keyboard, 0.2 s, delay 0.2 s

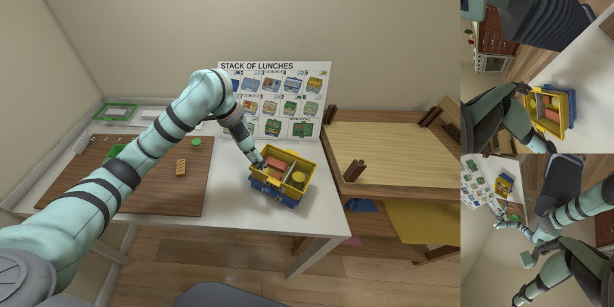R 457 -59 -127, -69 -41 59, -59 80 -13, 81, tips 13 -10 103, 18 89 104, 3 90 105. L 42 382 363, 31 80 51, -47 -34 82, 81, tips 13 29 92, 18 -107 92, 3 -108 94. Base. Head 16 42. Camera 570, -3 75 66, 100 4 0

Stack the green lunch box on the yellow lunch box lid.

L> a15 f4 w2 k4 q7 l3
